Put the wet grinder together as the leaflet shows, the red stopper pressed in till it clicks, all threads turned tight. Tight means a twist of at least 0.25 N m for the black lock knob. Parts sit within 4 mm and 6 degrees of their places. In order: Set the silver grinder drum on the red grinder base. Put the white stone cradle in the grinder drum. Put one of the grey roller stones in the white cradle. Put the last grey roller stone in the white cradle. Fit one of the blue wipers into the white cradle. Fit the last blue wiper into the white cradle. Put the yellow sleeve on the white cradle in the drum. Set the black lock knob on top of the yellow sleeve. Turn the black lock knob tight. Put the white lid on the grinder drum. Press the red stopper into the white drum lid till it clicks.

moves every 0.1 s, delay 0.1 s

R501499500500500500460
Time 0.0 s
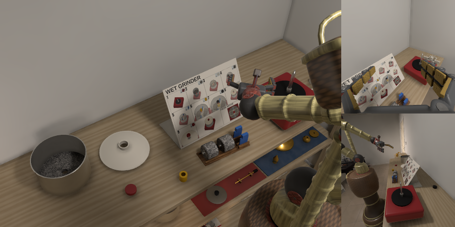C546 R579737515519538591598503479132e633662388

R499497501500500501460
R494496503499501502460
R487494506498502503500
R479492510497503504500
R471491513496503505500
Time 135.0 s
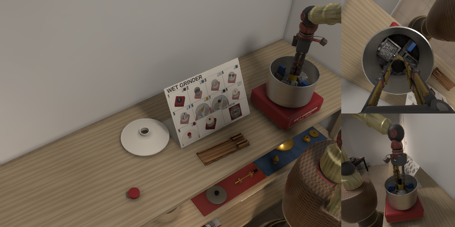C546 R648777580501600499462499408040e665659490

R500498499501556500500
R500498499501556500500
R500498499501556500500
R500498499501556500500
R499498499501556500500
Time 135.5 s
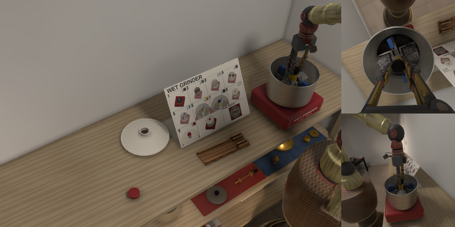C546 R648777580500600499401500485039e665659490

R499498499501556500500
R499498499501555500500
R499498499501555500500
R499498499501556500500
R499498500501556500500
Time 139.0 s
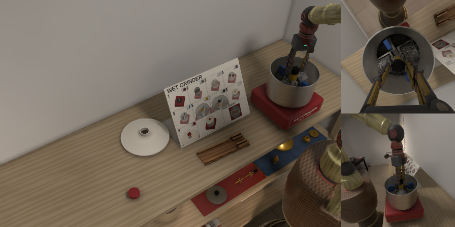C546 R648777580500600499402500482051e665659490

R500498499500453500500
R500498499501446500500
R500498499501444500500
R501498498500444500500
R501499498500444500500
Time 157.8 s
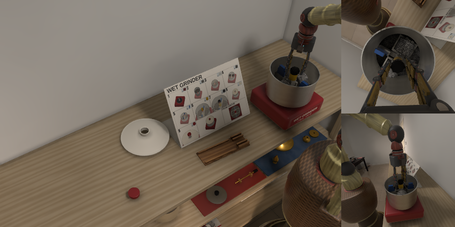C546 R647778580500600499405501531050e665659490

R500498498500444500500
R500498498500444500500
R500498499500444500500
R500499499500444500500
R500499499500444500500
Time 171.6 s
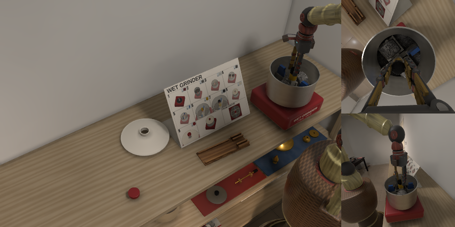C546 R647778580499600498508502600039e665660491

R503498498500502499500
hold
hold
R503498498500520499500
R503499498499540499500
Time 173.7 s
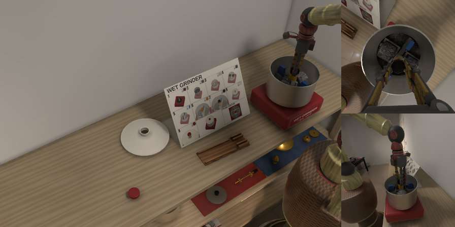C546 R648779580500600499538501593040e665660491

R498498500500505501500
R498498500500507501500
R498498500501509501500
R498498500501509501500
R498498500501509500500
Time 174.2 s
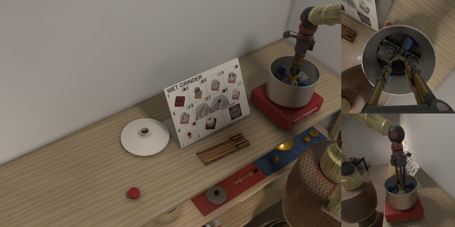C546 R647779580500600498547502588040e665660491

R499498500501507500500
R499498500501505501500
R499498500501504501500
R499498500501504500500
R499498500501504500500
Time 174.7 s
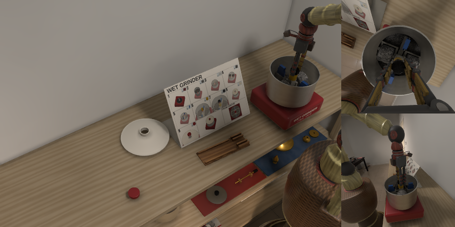C546 R647779580500600499554501584040e665660491

R499498499501505500500
R500498499501506501500
R500498499500508501500
R500498499500509500500
R500498499500509500500
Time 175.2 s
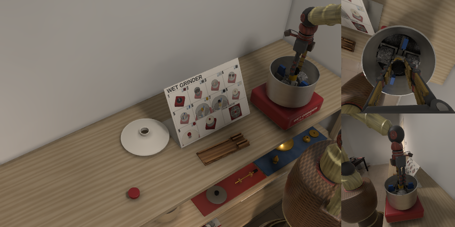C546 R647779580499600499561501579039e665660491

R500498499501507500500
R500498498501505500500
R500498498500504500500
R501498498500503500500
R501498498500503500500
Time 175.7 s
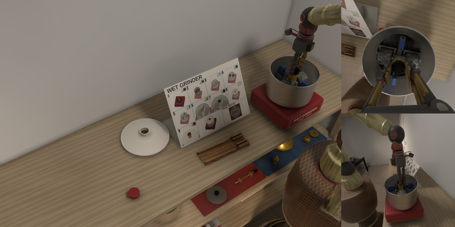C546 R647779580499600499569501572039e665660491

R501498498500505500500
R500498498500507500500
R501498498500507500500
R501498497500505499500
hold
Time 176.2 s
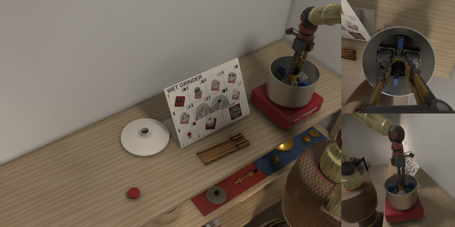C546 R647779581499600499574501567038e665660490

hold
R500498498500500500504
hold
hold
hold
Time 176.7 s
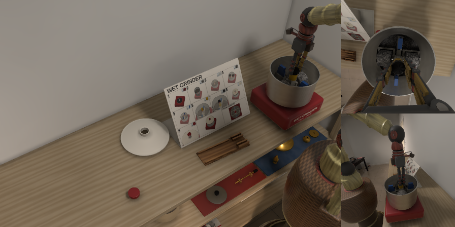C546 R647779581500600499575501566038e665660490

hold
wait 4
R500498498500518500512
R501498497500528500500
R501498496500502500500
R500498496500467500500
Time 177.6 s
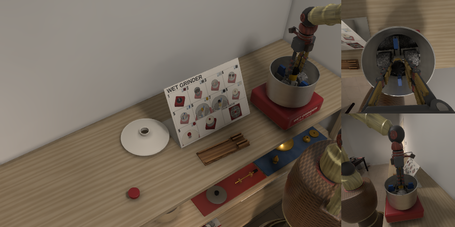C546 R647779581500600499587501549041e665660490

R499498498500449500500
R500499499500445500500
R500499499500444500500
R500498499500444500500
R500498498500444500500
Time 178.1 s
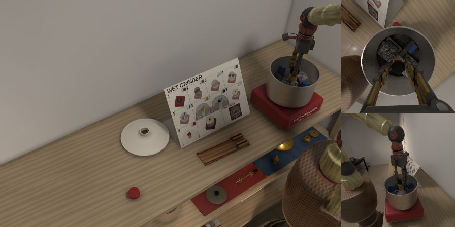C546 R647779580500600499511501599050e665660490

R500498498500444500500
R501498498500444500500
R501498499501444501500
R500499499501444501500
R500499498500443500500
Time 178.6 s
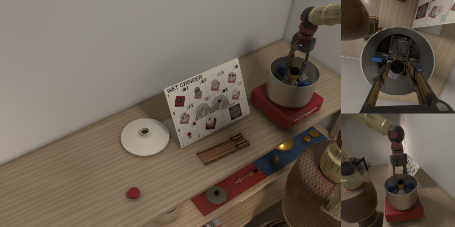C546 R647778580499600499420500560050e665660490

R500498498500443499500
R500498498501444500500
R501498498501444500500
R501498498500444500500
R501498499500444500500
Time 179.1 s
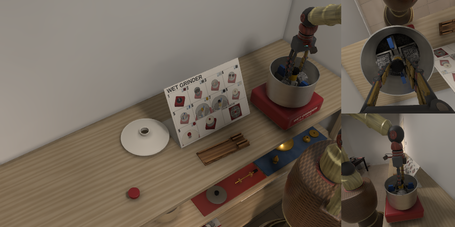C546 R647778580500600499408500461050e665659490

R500499499500444500500
R500499499501444500500
R500498498501444500500
R500498498500444500500
R500498498500444500500
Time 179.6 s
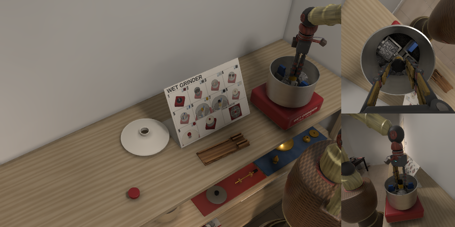C546 R647778580500600499487499401050e665660490

R500499499500444500500
R500498499501444500500
R500498499501444501500
R500498498500444500483
R501499498500444500500
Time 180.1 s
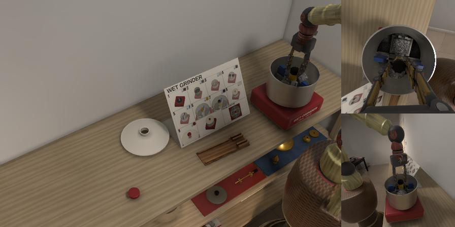C546 R647778580499600499579500439050e665660490

R500499499500447500500
R500498499500467500500
R500498499501488500500
R500498498
hold
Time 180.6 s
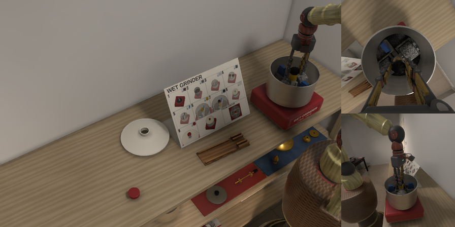C546 R647779581500600499600500495040e665660491

hold
hold
R499498498499523500493
R499498498499546500504
R498498496500557501500
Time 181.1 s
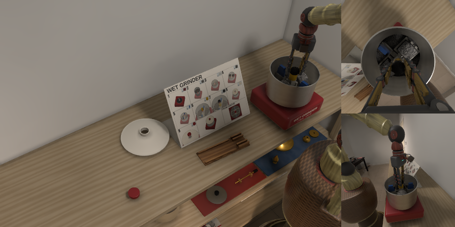C546 R648779581500600499597500475039e665660491

R499498499501481500500
R499498500500457500490
hold
hold
hold
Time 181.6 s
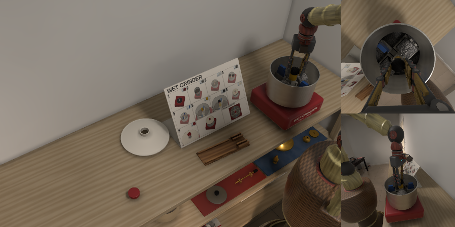C546 R647779579501600498598499482038e665660491

R501498505502503500500
R501498505502506500500
R501498505502508500500
R501498505502510501504
R501498505502511501500
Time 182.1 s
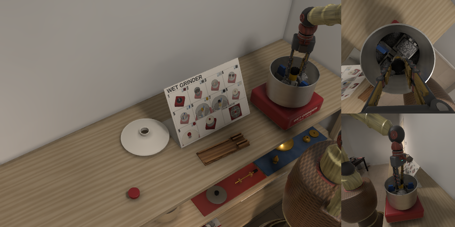C546 R647779579501600498597499475039e665660491

R501498504502510500500
R501498504502509500500
R502498504502507500500
R502498504502506500500
R502498504502505500500
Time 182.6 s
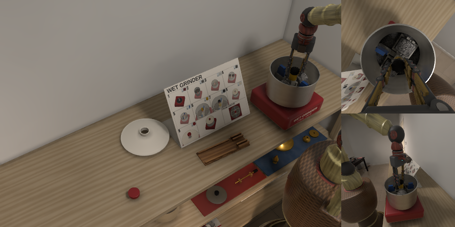C546 R647779580500600498593499464039e665660491

R502498504502505500500
R502498503501505500500
R502498503501507500500
R502498503501509500504
R502498503502508499500
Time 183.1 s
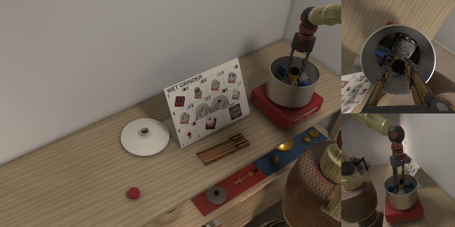C546 R647779580500600498590500457039e665660491

R501498502502506499500
R501498502501505500500
R501498502501504500500
R501498502501504500500
R501498502501505500500
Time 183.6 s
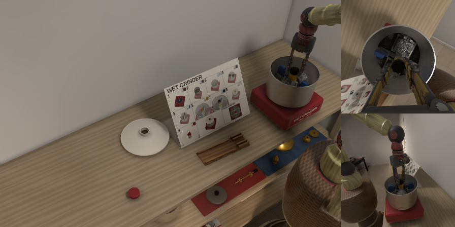C546 R647779580500600499587499451039e665660491

R501498502501507500500
R501498502501509500500
R501498501501510500500
R501498501501510500500
R501498501501510500500
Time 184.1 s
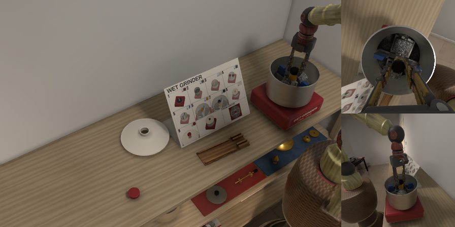C546 R648779580500600499581500442040e665660491

R501498500501510499500
R500498500500510499500
R500498500500509500500
R500498500500507500500
hold
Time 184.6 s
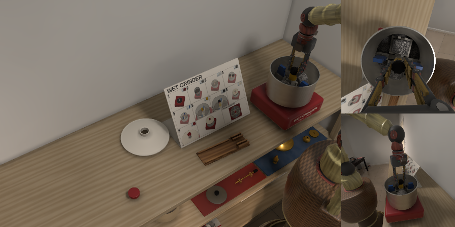C546 R648779581500600499572499431039e665660491

R499498500501502500500
hold
hold
R499498500501523500500
R499498499501545500500
R499498499501554501500
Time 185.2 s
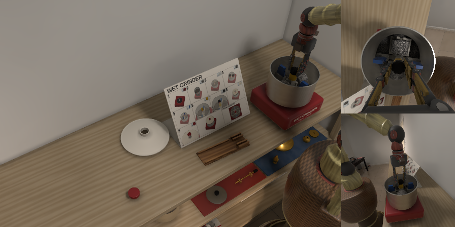C546 R648779581501600499562499422039e665660491

R499498498500500500500
R500498499500479499490
R500498499500488500490
hold
hold
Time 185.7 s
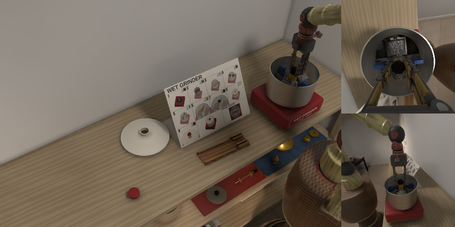C546 R648778580502600499547498412039e665660491

hold
R500499499501504500504
R500499499501507500500
R500498498500500500500
hold
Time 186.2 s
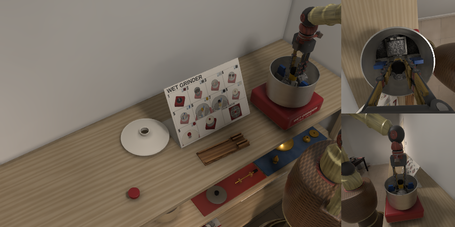C546 R648778580501600499546499411039e665660491

hold
hold
hold
R500498498500500500515
hold
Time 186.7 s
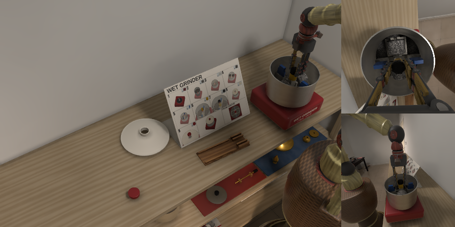C546 R648778580501600499547499412042e665660490

hold
hold
R501499499
hold
hold
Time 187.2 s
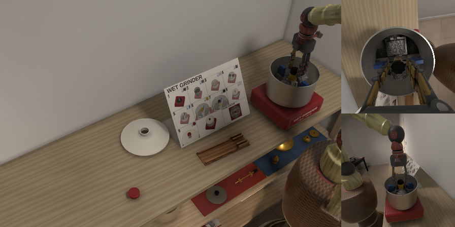C546 R648779580501600499547498412054e665660490

hold
R500498498500500500460
R500498498500500500460
R500498499500500500460
hold
R500498498500500500460
R500498498500500500460
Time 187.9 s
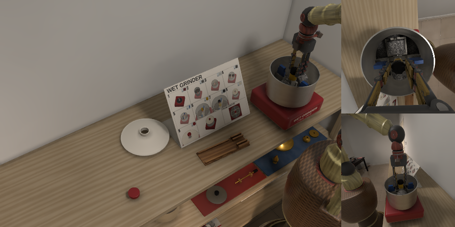C546 R648778581501600499547498412041e665660491

R500498498501500500490
R500498498501500500490
R500498498500500500490
hold
hold
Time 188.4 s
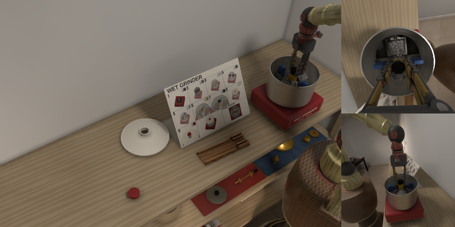C546 R648778580501600499548499412039e665660490

hold
hold
R500499498500502500500
R500499498500503500500
R500499498500505500500
R500498498500500500500
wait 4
R500498498500500500515
hold
hold
hold
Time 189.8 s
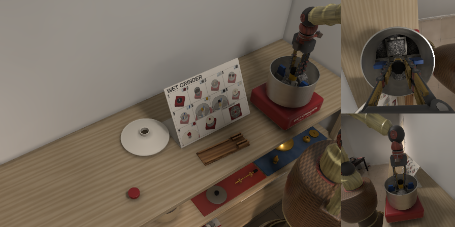C546 R648778580501600499548499412038e665660490

hold
hold
hold
hold
hold
hold
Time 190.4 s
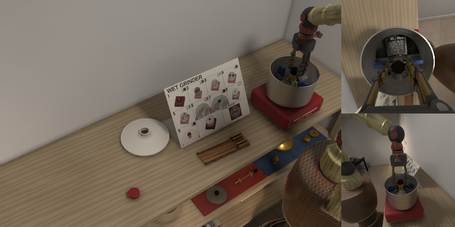C546 R648778580501600499548498412054e665660490

R500492499
R500485499
R497476498501500500500
R493470495502501500513
R484467493505502501500
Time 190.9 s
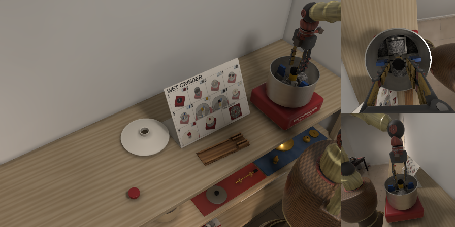C546 R647771580501600500548499412054e665659488

R474470490507503503500
R462475487510504505500
R452482484512505506500
R444490481512506509500
R439496480511506511500
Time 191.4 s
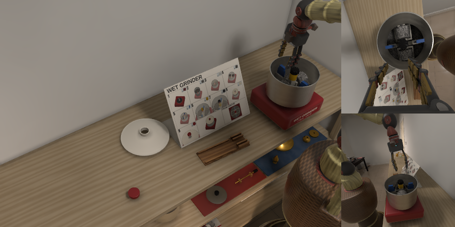C546 R629759574495598517540518410067e666655472

R437498479509506512500
R436499479506507512500
R436499479502507512500
R437499479498506511500
R437499479496507510500
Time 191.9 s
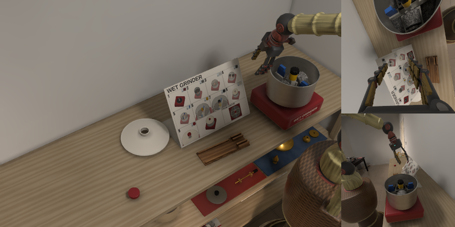C546 R595759564480593530523535409067e667655465

R437499479495508510500
R437499478495508509500
R437499478494508509500
R437499478493509509500
R438499479493509508500
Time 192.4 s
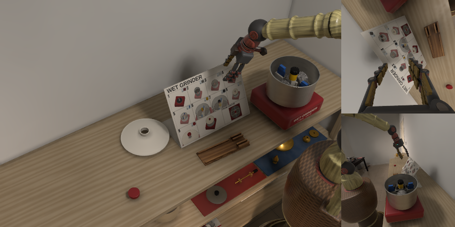C546 R557759552470592526501528404067e654657473

R438499479493510508500
R438499479493511508500
R438499479492511507500
R438499479492511507500
R438499479493512506500
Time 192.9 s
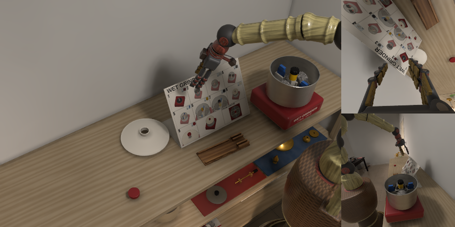C546 R523759540465591521479514403067e635662478

R439500479494513505500
R441504480494513504500
R444510482495513504500
R450519484497512503500
R458529486498511503500
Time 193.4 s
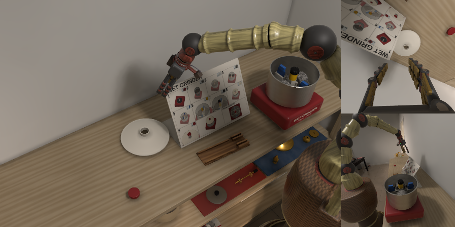C546 R494762531465591521458505410067e617670480

R467541489498509503500
R475551492498507503500
R483558495499505502500
R489560497500503502500
R494559497500502502500
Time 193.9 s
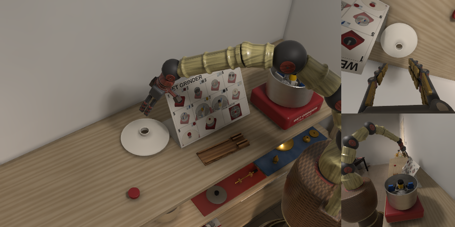C546 R478790526465591524445501417067e596687481

R497555498
R500546500
R501537501
R501525501
R502515500
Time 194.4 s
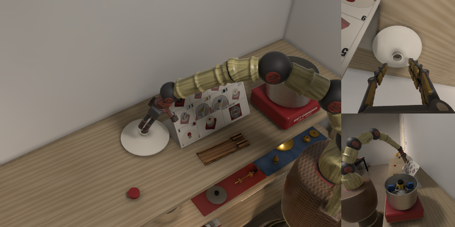C546 R476812525465590524444501417067e590696483

R502506500
R502502500500501500500
hold
hold
hold
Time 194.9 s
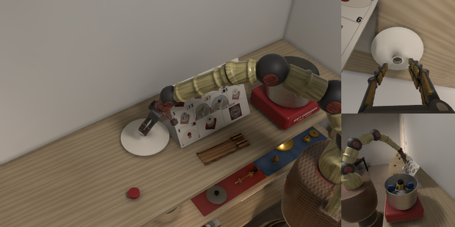C546 R476815525465590525443501418067e588698483

hold
hold
R503498501
hold
R503497501
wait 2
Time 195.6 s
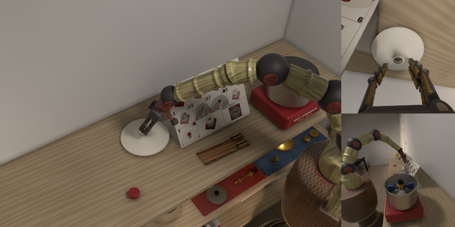C546 R477815526465590525443501418067e589698483

hold
R500502501
R498507503
R496514505
R494519506
R494520506
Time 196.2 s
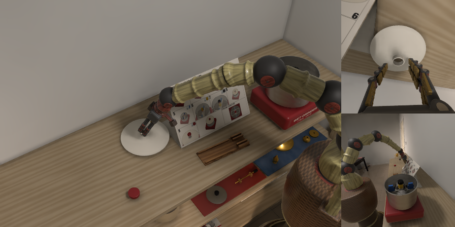C546 R475820527465590525443501418067e587701484

R494516505500500501460
R497510503500500501460
R499504502500500501460
hold
hold
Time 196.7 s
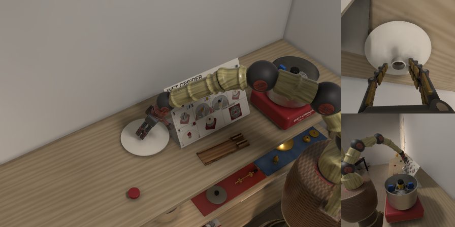C546 R472827530464590525443500418063e583708486

R502498500500500500460
R502498500500500500460
R502499500500500500460
R502499500500500500490
R502499500500500500490
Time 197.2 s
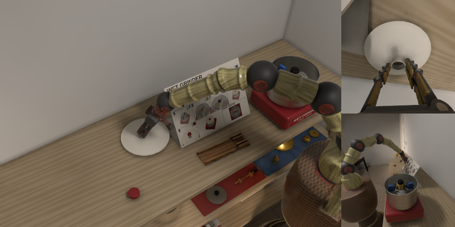C546 R472827530464590525443500418047e583708486

R502499500500500500490
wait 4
R501497499
R500494498
R498487494
R495479490
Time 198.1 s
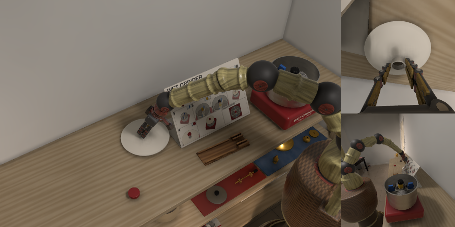C546 R472826529465590524443500418046e583707485

R494470485
R495462481
R496452478
R498447476
R500442478
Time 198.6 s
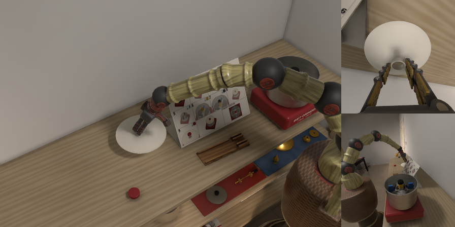C546 R469808519465590525444500417046e585700480

R502437481
R503434486
R505433492
R510434498
R515437503500501500500
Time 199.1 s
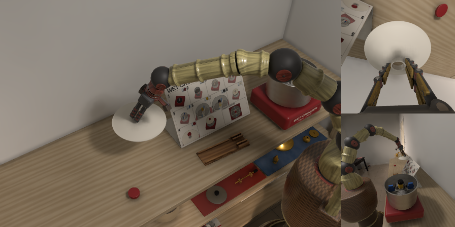C546 R470776511465590525443500418046e594686475

R525446509
R535455514500501500500
R547468518500502500500
R555477521500503500500
R560487523500503499500
